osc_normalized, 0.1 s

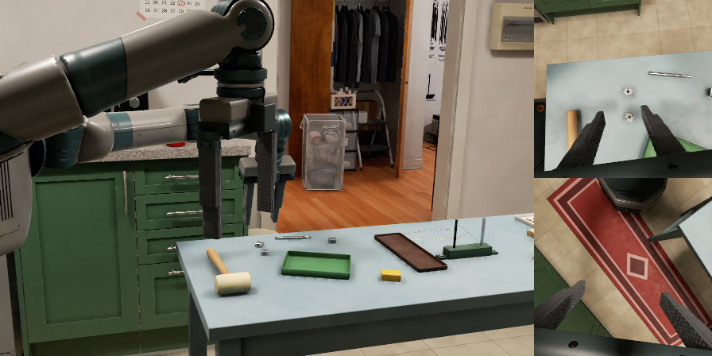R 687 19 312, 0 0 -100, 0 100 0, 128. L 382 605 98, -23 20 -95, 66 75 0, 62. Camera 1119 -677 571, -48 85 -24, 87 49 1

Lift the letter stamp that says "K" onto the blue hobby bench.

[0.000, 0.000, 0.000, 0.000, 0.000, 0.000, -1.00, 0.009, -0.013, -0.017, 0.012, 0.018, -0.044, 0.20]
